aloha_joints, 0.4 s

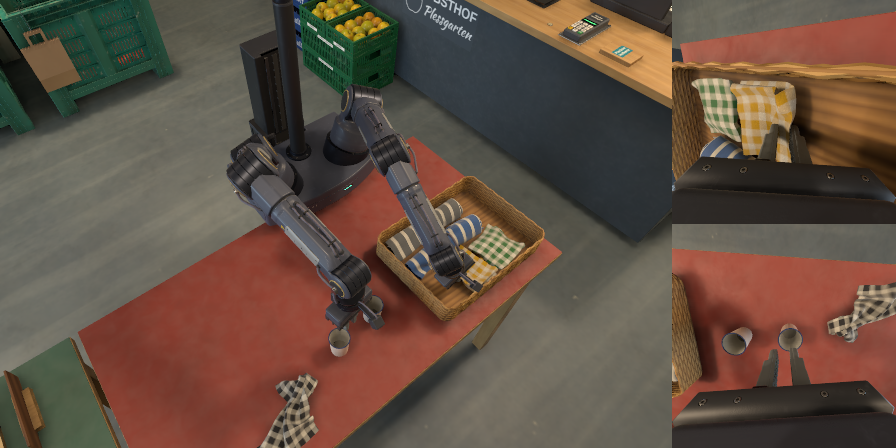R joints 7 46 10 61 -28 76 -2, 603 -269 191, -1 0 -100, 17 -99 -1, 16. L joints -29 85 -43 46 -5 69 19, 634 139 31, 1 50 -87, 0 -87 -50, 16. Torso joints 535. Base. Camera 957 -558 1216, -48 35 -80, 60 80 -1
[-0.507, 1.480, -0.743, 0.805, -0.092, 1.204, 0.339, 0.14, 0.121, 0.806, 0.172, 1.059, -0.487, 1.319, -0.035, 0.14, 0.535, 0.000, 0.000, 0.000]

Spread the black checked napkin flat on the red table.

[-0.500, 1.455, -0.706, 0.804, -0.059, 1.198, 0.331, 0.14, 0.121, 0.806, 0.172, 1.059, -0.487, 1.319, -0.035, 0.14, 0.535, 0.000, 0.000, 0.000]
